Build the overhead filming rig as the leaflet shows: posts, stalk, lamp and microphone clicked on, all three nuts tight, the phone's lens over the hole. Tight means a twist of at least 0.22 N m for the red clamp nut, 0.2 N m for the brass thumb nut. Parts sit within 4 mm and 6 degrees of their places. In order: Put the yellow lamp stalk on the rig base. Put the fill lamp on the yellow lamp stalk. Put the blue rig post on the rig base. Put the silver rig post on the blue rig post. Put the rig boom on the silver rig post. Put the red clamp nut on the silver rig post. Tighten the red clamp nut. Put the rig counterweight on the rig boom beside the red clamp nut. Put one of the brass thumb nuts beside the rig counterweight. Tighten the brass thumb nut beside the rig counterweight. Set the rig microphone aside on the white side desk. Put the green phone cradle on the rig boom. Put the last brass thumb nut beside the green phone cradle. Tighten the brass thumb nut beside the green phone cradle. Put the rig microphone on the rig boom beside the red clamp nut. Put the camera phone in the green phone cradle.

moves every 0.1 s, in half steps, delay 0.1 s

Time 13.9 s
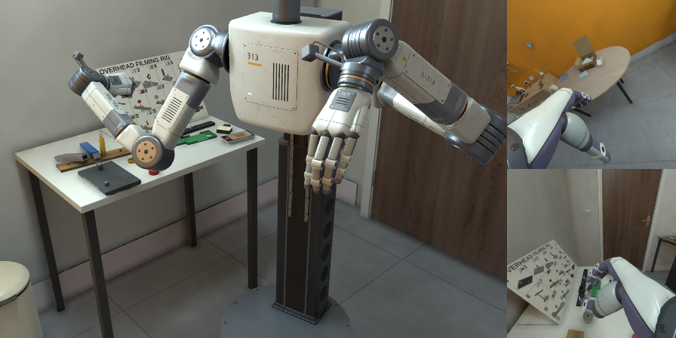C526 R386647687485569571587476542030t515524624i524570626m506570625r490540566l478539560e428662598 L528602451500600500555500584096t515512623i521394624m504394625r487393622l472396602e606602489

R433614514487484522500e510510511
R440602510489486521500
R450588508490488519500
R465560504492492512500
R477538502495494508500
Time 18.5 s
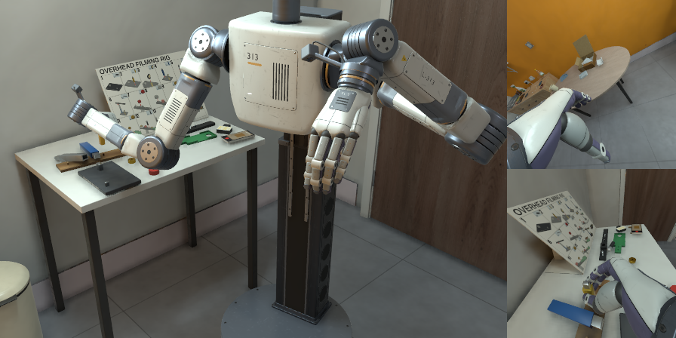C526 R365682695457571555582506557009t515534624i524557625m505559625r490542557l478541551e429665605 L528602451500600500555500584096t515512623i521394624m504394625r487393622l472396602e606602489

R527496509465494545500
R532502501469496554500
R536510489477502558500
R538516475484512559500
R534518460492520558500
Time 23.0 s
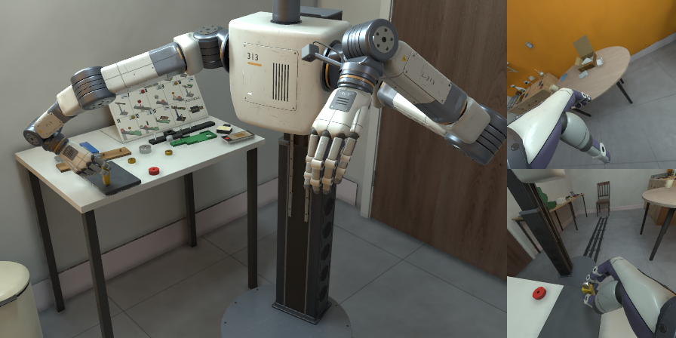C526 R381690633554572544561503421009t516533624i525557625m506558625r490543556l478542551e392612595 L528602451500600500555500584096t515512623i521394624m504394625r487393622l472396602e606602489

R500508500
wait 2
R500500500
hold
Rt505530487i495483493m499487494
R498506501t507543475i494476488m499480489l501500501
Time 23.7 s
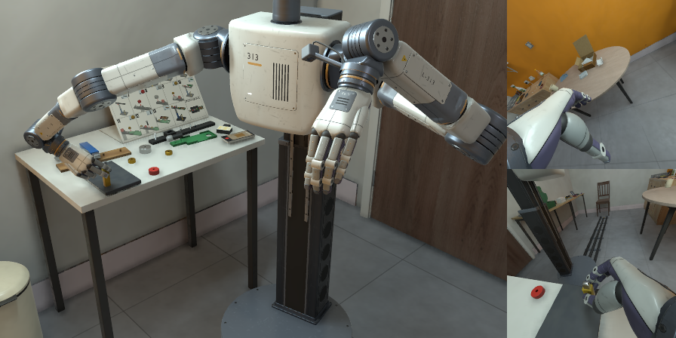C526 R381692633554572544561503421009t516533624i525557625m506558625r490543556l478542551e392613595 L528602451500600500555500584096t515512623i521394624m504394625r487393622l472396602e606602489

R498512501t508545473i495475487m499479488
R496516501t508545473i496474487m499478488
R496520501
R494524502
R496524501t505545473i495475488
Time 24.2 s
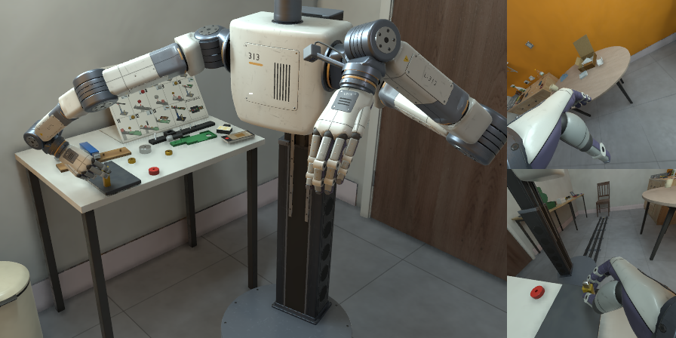C526 R381693633554571544561503421008t517534624i523557625m507558625r490543556l478542551e392615597 L529602451500600500555500584096t515512623i521394624m504394625r487393622l472396602e607602489

R496524501
R497526503
R497528503
R497530503
hold
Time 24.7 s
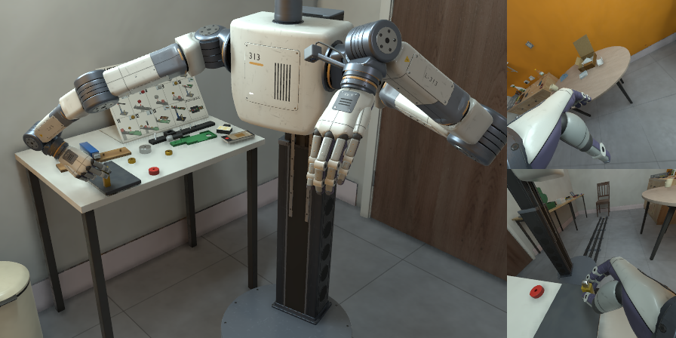C526 R380693632555571545561502421008t518535624i525557626m508558625r490543556l478542551e392616598 L529602451499600500555500584096t515512623i521394624m504394625r487393622l472396602e607602489

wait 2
R497526503
R499520503
R499514503
R501510502
R501504502
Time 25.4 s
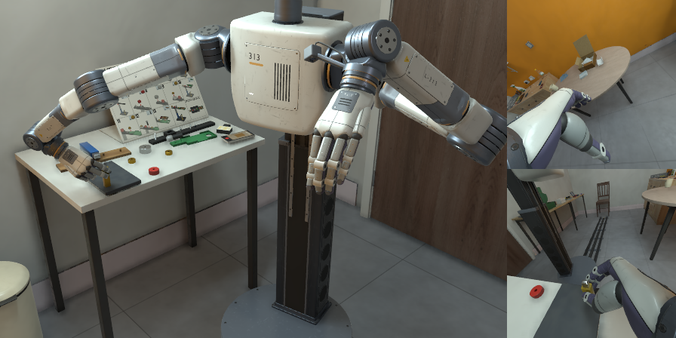C526 R380693632554571544561502421008t518535624i525557626m508558625r490543556l478542551e392615597 L529602451499600500555500584096t515512623i521394624m504394625r487393622l472396602e606602489

R501500502
R503494501
R503492501
R503490501
hold
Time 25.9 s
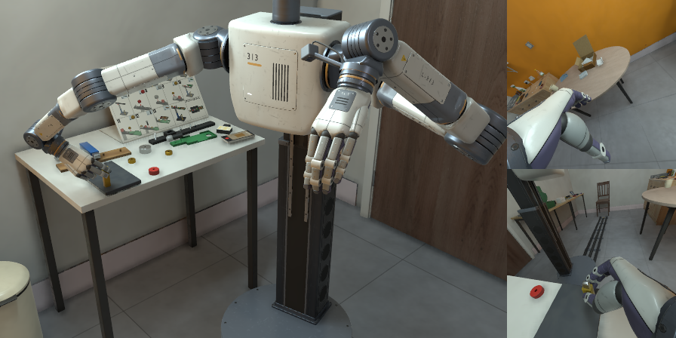C526 R380692633554572544561503421008t516534624i525557626m507558625r490543556l478542551e392614595 L528602452500600500555500584096t515512623i521394624m504394625r487393622l472396602e606602489

R503492501
Rt507545473m497478487r500500499
hold
hold
R502498499
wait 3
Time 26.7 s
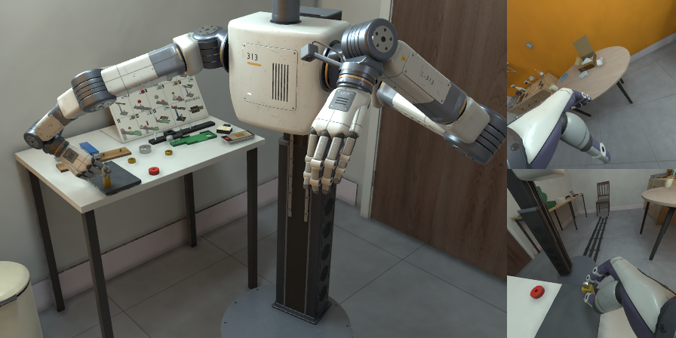C526 R381692633554572544561503421008t516534624i525557626m507558625r490543556l478542551e392614595 L528602451500600500555500584096t515512623i521394624m504394625r487393622l472396602e606602489

hold
R502498499
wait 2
Rt505534484i496482492m498484491
Rt501511497i499495498m499495498
Rt500499500i499501500m500501500
Rt499497499i498504500m500504500
Rt500496499i499506500m500505500r500500501
Rt500497500i500507500m499506500r500498503l500500503
Ri499504500m499503500r500498506l501498505
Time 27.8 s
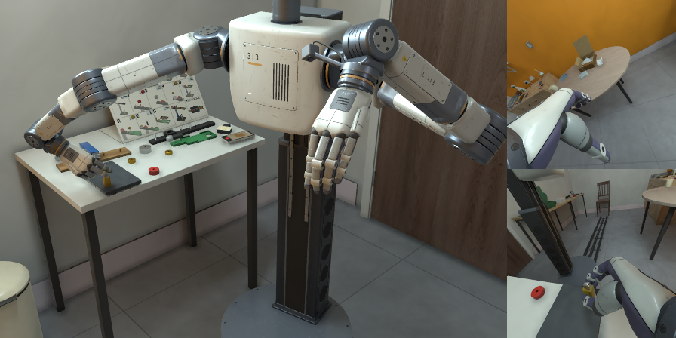C526 R381692633554572545561503421017t516530624i525562626m507562625r490543557l478542551e393614595 L528602452500600500555500584096t515512623i521394624m504394625r487393622l472396602e606602489

Rt499500501r500499504l501497504
R497496499t499495500i499505500m500505500r500500502l501498504
R494470496r500500502l500499503
R493446498500502500500t500494500i500506500m500506500l500500502
R503440514504514505500t500485500i500515500m500515500r500500502l500500502
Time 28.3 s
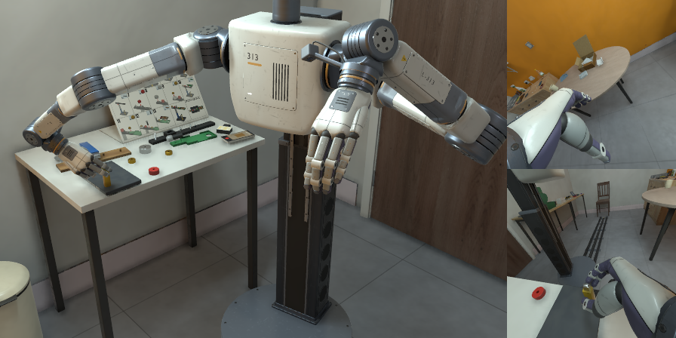C526 R380688632554572544561503421029t515524624i524569626m507569625r490541562l479539558e392612595 L528602452500600500555500584096t515512623i521394624m504394625r487393622l472396602e606602489

R523452540508528510500t500480500i500521500m500521500r500500502
R549476574510542516500r500500502
R568500598511552519500t500490500r500500502
R577512610515558522500
R579514611517560522500r500499501
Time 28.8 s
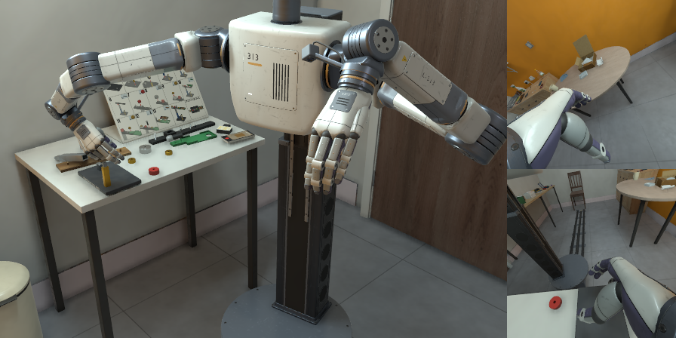C526 R390682647557575532532515407071t515504624i524590626m507590625r490541565l479539559e390602597 L528602451500600500555500584096t515512623i521394624m504394625r487393622l472396602e606602489

R579512609517558522500
R581510609515556522500
R581510609515558522500
R581512609515558522500
R581512609517558522500
